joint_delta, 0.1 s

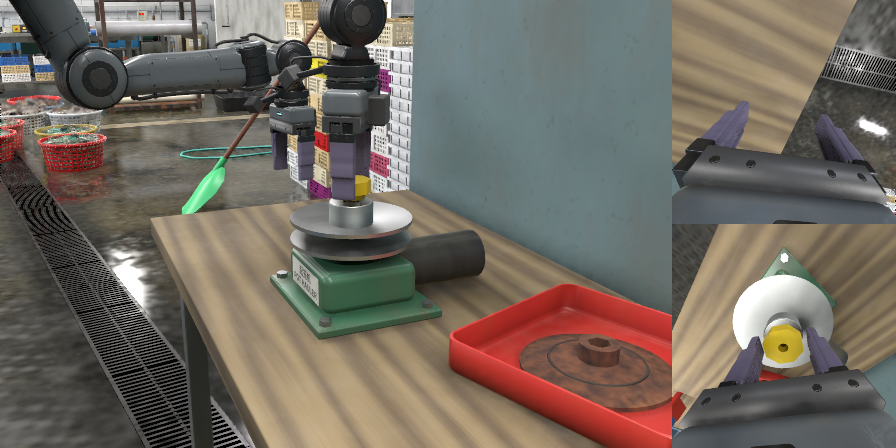R joints 98 36 -128 115 -57 -7 -148, 394 -197 162, 0 0 -100, 75 67 0, 61. L joints 19 -1 4 78 -16 -98 13, 540 240 81, 0 0 -100, 0 100 0, 94. Torso joints 541. Camera -78 -931 380, 50 81 -30, 85 -52 0

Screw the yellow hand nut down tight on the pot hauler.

R500500500500500500499476
